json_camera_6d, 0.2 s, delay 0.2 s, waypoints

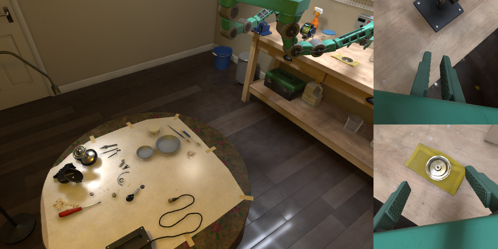R 1291 -592 1929, 18 21 96, 95 20 -22, 102. L 895 -843 2269, 56 73 39, -32 63 -71, 18. Base. Camera 1133, 0 -75 -67
{"right": {"position": [1.291, -0.592, 1.929], "rotation": [0.242, -0.957, 0.163, 0.953, 0.203, -0.224], "gripper": 0.102}, "left": {"position": [0.895, -0.843, 2.269], "rotation": [0.762, -0.274, -0.587, -0.321, 0.627, -0.710], "gripper": 0.018}, "base": [0.000, 0.000, 0.000]}

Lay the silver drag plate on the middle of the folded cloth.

{"right": {"position": [1.291, -0.592, 1.928], "rotation": [0.238, -0.958, 0.161, 0.955, 0.201, -0.217], "gripper": 0.102}, "left": {"position": [0.896, -0.843, 2.269], "rotation": [0.763, -0.276, -0.584, -0.315, 0.630, -0.710], "gripper": 0.018}, "base": [0.000, 0.000, 0.000]}
